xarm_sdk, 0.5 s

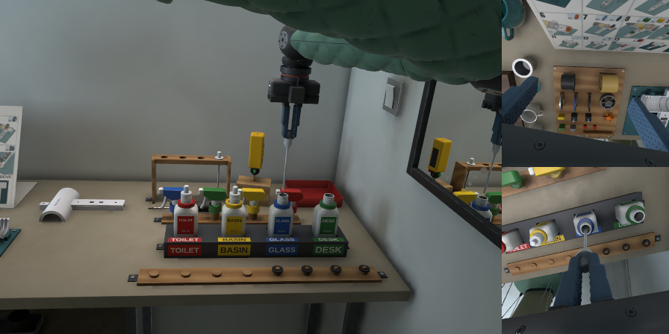R 714 -502 1115, 0 0 -100, 19 -98 0, 10. L 717 569 1107, 0 0 -100, 0 -100 0, 110. Base. Camera -257 -467 1383, 93 5 -35, 8 -99 7
right.set_servo_cartesian([714.4, -502.0, 1115.1, -179.9, 0.1, 10.7])
right.set_gripper_position(81)
left.set_servo_cartesian([716.6, 568.7, 1107.4, 179.9, 0.1, 0.0])
left.set_gripper_position(850)
base.move(0.0, 0.0, 0.0)

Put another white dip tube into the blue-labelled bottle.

right.set_servo_cartesian([714.4, -501.6, 1042.6, -179.9, 0.1, 10.7])
right.set_gripper_position(3)
left.set_servo_cartesian([716.6, 568.7, 1107.4, 179.9, 0.2, 0.0])
